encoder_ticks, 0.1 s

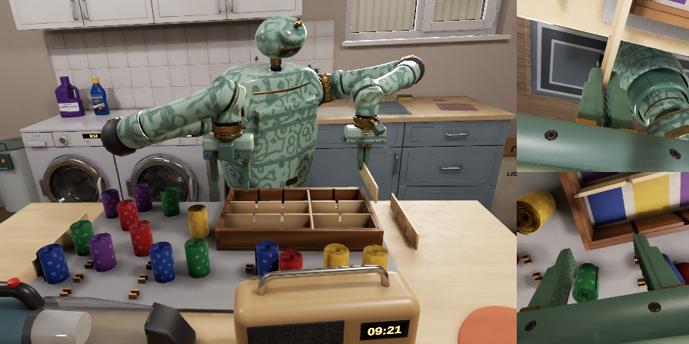R joints 93 85 -61 128 -132 139 -145, 364 -407 163, 1 -2 -100, 70 72 -1, 60. L joints 115 23 -99 113 131 -97 74, 424 29 110, 0 0 -100, -69 -72 0, 4. Torso joints 278. Base. Camera 1014 -837 504, -73 58 -37, 63 77 -4
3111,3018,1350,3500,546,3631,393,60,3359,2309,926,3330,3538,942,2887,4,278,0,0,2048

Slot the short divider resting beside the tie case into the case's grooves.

3113,3020,1352,3499,545,3634,389,60,3385,2263,945,3284,3586,918,2898,0,276,0,0,2048
